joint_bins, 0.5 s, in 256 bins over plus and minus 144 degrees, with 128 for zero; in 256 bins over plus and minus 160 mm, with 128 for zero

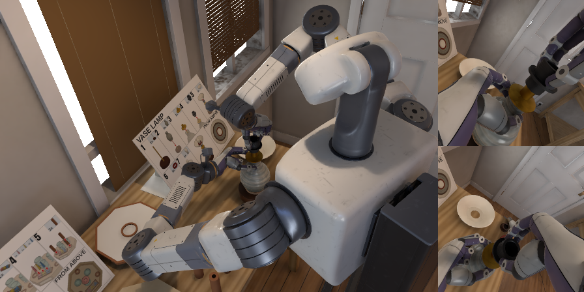R joints 110 15 -115 113 90 -100 163, 449 -97 249, 0 0 -100, 33 -94 0, 31, tips 15 24 124, 23 69 125, 5 69 124, -10 43 56, -22 42 51. L joints 48 28 -75 86 131 -35 -6, 453 -93 157, -60 -73 -31, -77 63 0, 36, tips 14 -21 124, 24 -70 125, 7 -73 126, -10 -42 56, -22 -42 51. Torso joints 770. Base. Camera -247 485 1066, 62 -40 -67, -61 -79 -9

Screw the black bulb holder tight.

129 130 127 134 120 132 119 119 125 105 132 129 142 130 127 141 130 128 128 130 128 127 130 128 128 128 128 128 128 128 55 128 128 128 128 128 128 128 128 128 128 128 128 128 128 128 129 128 128 128
